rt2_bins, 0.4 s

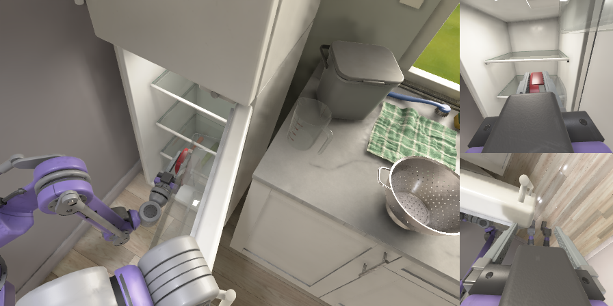R 472 73 1107, 0 0 -100, 0 -100 0, 80. L 426 602 800, 37 93 3, 93 -37 3, 26. Camera 488 1 1685, 10 58 -81, 99 -1 11

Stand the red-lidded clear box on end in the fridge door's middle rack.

0 128 128 128 128 128 128 0 159 85 107 120 139 131 183
